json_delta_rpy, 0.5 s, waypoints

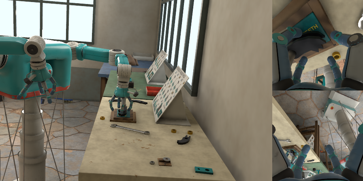R 475 -315 206, -8 27 -96, -89 41 19, 118, tips 0 -98 106, 99 0 106, 0 33 123, -33 0 124. L 548 143 61, -6 2 -100, 73 -68 -6, 68, tips 0 41 123, 46 0 123, 0 -41 123, -40 0 123. Base. Camera 1460 -1147 549, -52 82 -23, 83 55 8

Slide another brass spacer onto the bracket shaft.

{"right": {"thumb": {"thumb_x": 0.0, "thumb_y": 0.1, "thumb_z": 0.1}, "index": {"index_x": 0.6, "index_y": 0.0, "index_z": -0.6}, "middle": {"middle_x": 0.0, "middle_y": 0.0, "middle_z": 0.6}, "ring": {"ring_x": -0.1, "ring_y": 0.0, "ring_z": 0.0}}, "left": {"position": {"x": 0.4, "y": -0.1, "z": 36.3}, "thumb": {"thumb_x": 0.0, "thumb_y": 0.1, "thumb_z": 0.0}, "index": {"index_x": -6.0, "index_y": 0.0, "index_z": 0.0}, "middle": {"middle_x": 0.0, "middle_y": -0.5, "middle_z": 0.1}, "ring": {"ring_x": -1.0, "ring_y": 0.0, "ring_z": -0.1}}}
